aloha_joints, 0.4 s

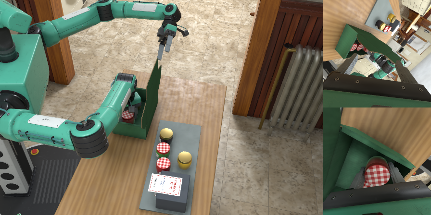R joints 110 31 -108 112 -77 77 -37, 511 -89 58, 0 0 -100, -92 -40 0, 57. L joints 94 38 -81 68 148 -83 41, 675 138 236, -24 -85 -48, 27 -53 80, 98. Torso joints 493. Base. Camera 568 -1121 1172, 6 70 -71, 100 -6 3
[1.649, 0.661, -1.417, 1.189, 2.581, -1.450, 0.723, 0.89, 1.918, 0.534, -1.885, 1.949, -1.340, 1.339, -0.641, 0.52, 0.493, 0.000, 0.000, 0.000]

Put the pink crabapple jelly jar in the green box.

[1.650, 0.661, -1.416, 1.190, 2.581, -1.450, 0.723, 0.89, 1.882, 0.528, -1.915, 1.954, -1.387, 1.301, -0.636, 0.66, 0.493, 0.000, 0.000, 0.000]
